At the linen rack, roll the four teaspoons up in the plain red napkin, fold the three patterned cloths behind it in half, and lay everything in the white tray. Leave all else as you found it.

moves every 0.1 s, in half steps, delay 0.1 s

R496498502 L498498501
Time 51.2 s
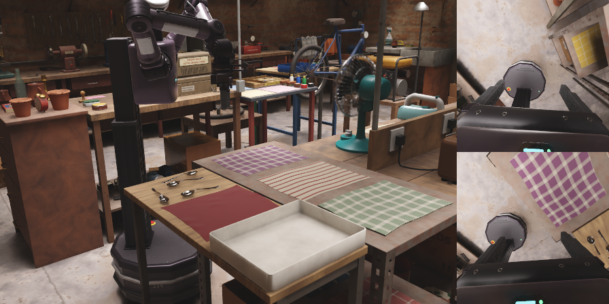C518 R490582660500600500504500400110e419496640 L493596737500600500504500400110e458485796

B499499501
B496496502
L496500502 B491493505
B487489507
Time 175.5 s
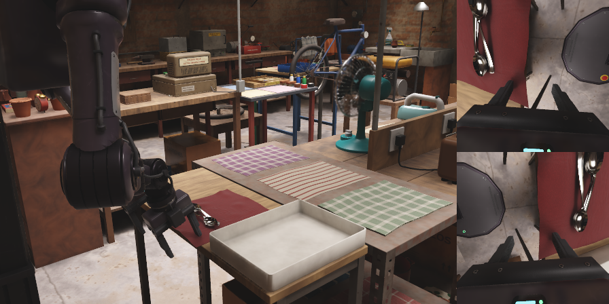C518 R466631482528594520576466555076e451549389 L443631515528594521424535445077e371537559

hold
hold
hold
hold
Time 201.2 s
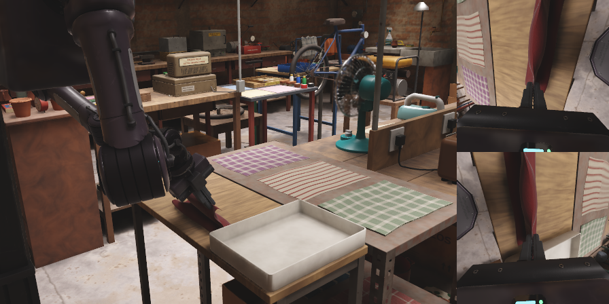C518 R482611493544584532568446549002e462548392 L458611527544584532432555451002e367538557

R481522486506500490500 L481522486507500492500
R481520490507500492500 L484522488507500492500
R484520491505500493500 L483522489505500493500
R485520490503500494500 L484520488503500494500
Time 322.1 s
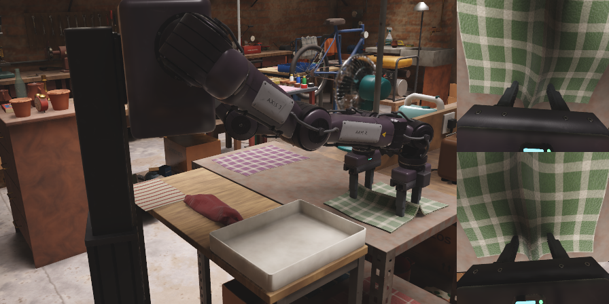C518 R613627510500600500581500559056e535553468 L591627541500600500419500441056e504567538

hold
R494504497 L496504502
R494504497498500501493 L496504502500498500493
hold
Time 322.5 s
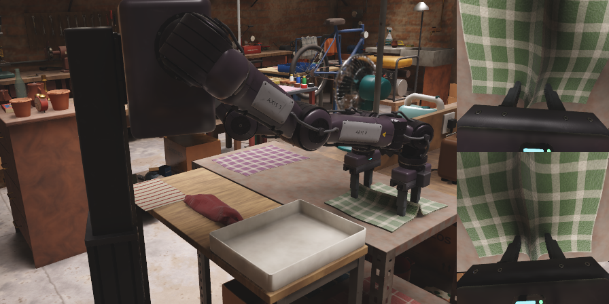C518 R613627510500600500581499559047e535554468 L591627541500600499419500441046e504567538

hold
hold
R495504496500500500490 L496504502501500502492
R495504496500500500490
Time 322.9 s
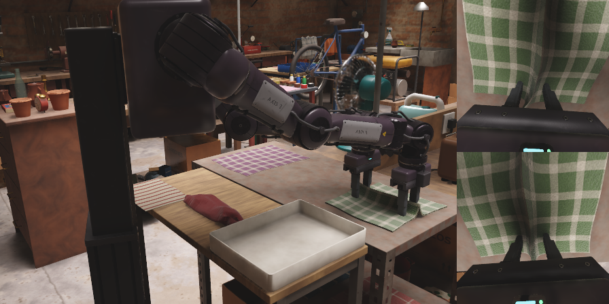C518 R613627510500600500581500559040e535553468 L591627541500600499419500441039e504567538

hold
hold
R494504497500500500493 L496504500502500499492
hold
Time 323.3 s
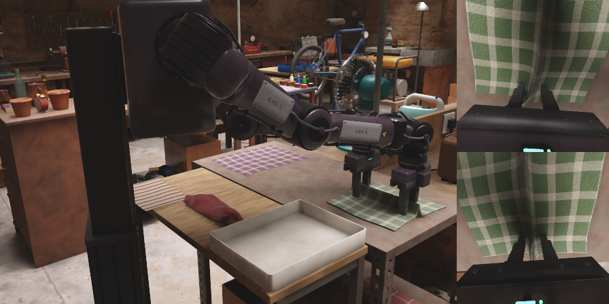C518 R613627510500600500581500559030e535553468 L591627542500600500419500441031e504567538

L496504502500500500500
hold
R495504496500500500492 L496504500500500500491
hold
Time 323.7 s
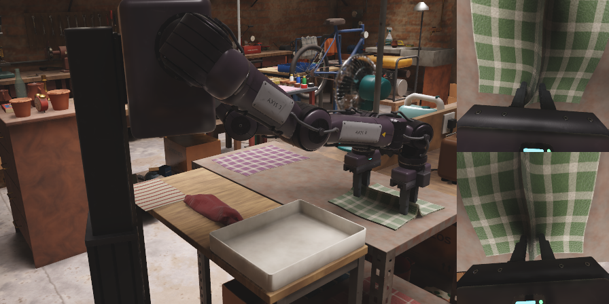C518 R613627510500600500581500559024e535554468 L591627542500600500419500441024e504567538

hold
hold
R495504496500500500492 L496504502501500502494
hold
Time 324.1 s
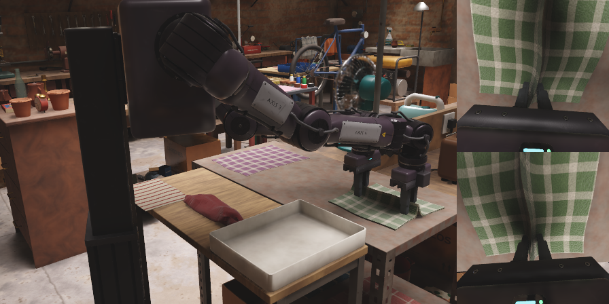C518 R613627510500600500581500559010e535554468 L591627541500600500419500441010e504567538

R496504497 L496504502500500500497
hold
hold
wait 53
R496496497502500499500 L496496500502500499500
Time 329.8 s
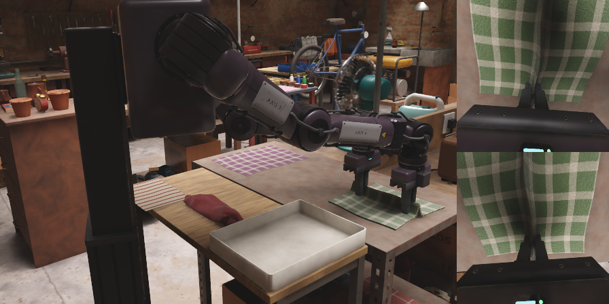C518 R613627510500600500581500559008e535554468 L591627542500600500419500441006e504567538

R495488496503500496500 L496486500504500495500
R495480496503502494500 L496478500505500493500
R495472496504502491495 L494474501505500493500
R495470496506502490500 L494472501507502492500
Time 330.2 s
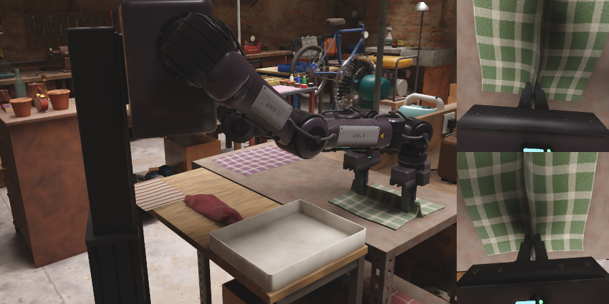C518 R613625510503600502581497559008e532558466 L591625542503600502419504442006e502569539

R495472496507502492500 L496470500507502492500
R496468497508504489500 L498468501508502489500
R496464497508506486500 L501464502508504486500
R495460496510506485500 L501460502510506485500
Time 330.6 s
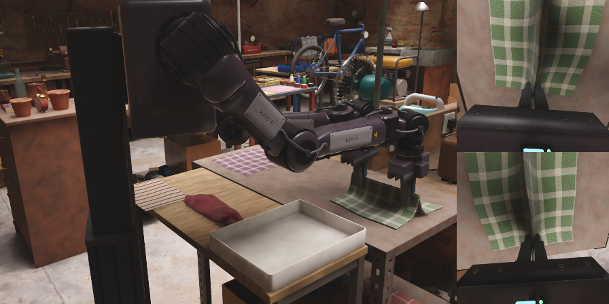C518 R612619509510599507581488557005e527565463 L590619541510599507419513443006e499571542

R497458495510506485500 L501456502510508485500
R497456495509508484500 L503456501510508485500
R494456494511510483500 L504456503511508483500
R494456494511510483500e480514493 L504456503511510483500
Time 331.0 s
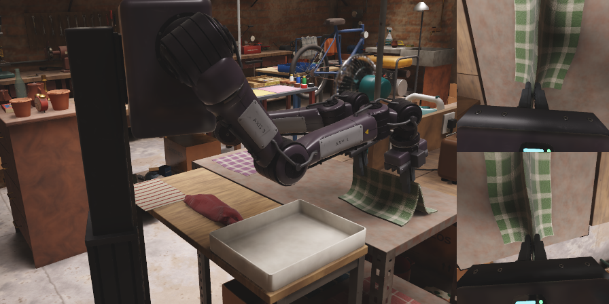C518 R612610508522597514582474551005e521570460 L591610542522597514418526449006e497573548

R494458494509510484500e485510494 L505456502509510484500
R495460496507512484500 L508458502507510484500
R496462493506512485500 L508462502507510487500
R496462493506510485500 L507464501507510487500
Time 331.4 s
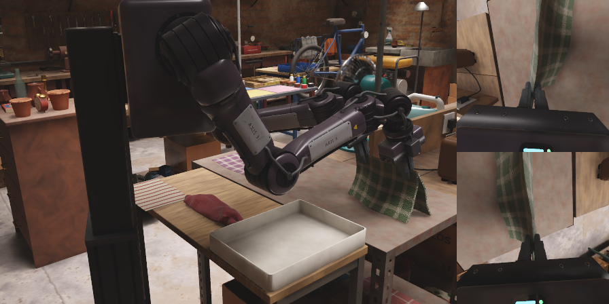C518 R611600507535592518582461542005e516574457 L593600542535592518419540458006e495574553

R498466492506510485500 L510462501507512487500
R499464494507512487500 L512464500507512487500
R499464494507514487500 L514464501506512485500
R499466494504514486500 L514466501504512486500
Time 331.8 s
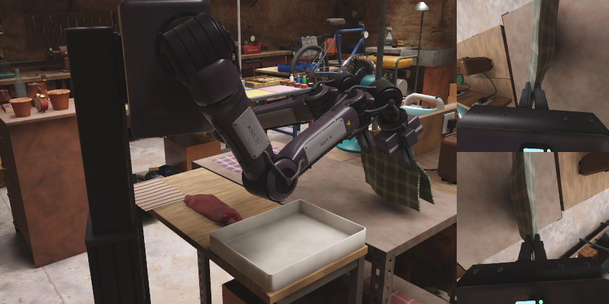C518 R611592506545587519580451534005e515576453 L596593542545587519419549467006e494574555

R499468494504514486500 L515466498505514488500
R500468491505514488500 L516468500505514488500
R498470492503514489500 L516470500503512489500
R498480496 L509480500502508492500
